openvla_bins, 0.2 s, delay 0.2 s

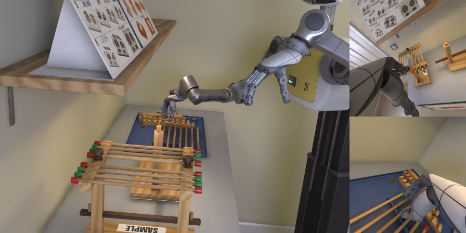R -36 4 2128, -19 95 26, -49 -32 81, 34, tips 14 25 134, 25 76 136, 7 76 135, -11 43 71. L 256 -50 1153, -6 95 31, 96 -3 28, 104, tips 9 10 133, 25 -112 135, 6 -113 135, -11 -113 131. Base. Camera 755, 6 -95 -31

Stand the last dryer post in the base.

122 116 164 125 151 138 84 128 128 128 128 128 128 128 128 128 128 128 128 128 128 128 128 128 128 255 128 128 128 128 128 128 128 128 128 128 128 128 128 128 128
